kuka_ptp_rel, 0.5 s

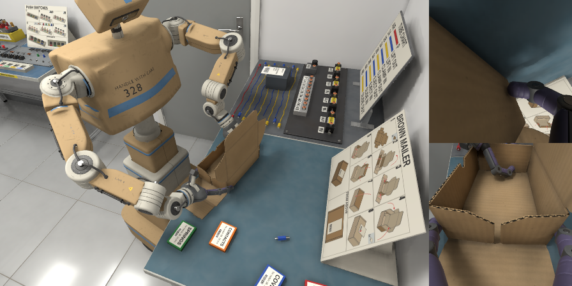R joints 66 29 -78 53 -50 45 116, 482 -104 879, 0 91 -41, 100 0 1, 126, tips 0 -78 144, 0 72 147. L joints 89 6 -114 93 -62 -50 58, 520 101 864, 73 0 -69, 31 89 33, 14, tips 0 16 130, 0 -15 130. Torso joints 491. Base. Camera 895 -563 1643, -47 55 -69, 81 59 -8

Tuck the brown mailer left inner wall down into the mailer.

R: PTP_REL {A1 -0.02, A2 0.12, A3 0.16, A4 0.26, A5 -0.07, A6 -0.16, A7 0.04}
R: GRIP(117.5)
R: SET_thumb({thumb_x 0.0, thumb_y 2.7, thumb_z 1.6})
R: SET_index({index_x 0.0, index_y -1.1, index_z -1.1})
L: PTP_REL {A1 7.15, A2 1.47, A3 9.38, A4 -1.52, A5 -10.56, A6 21.34, A7 13.51}
L: GRIP(21.7)
L: SET_thumb({thumb_x 0.0, thumb_y 1.1, thumb_z 0.1})
L: SET_index({index_x 0.0, index_y -0.6, index_z 1.1})
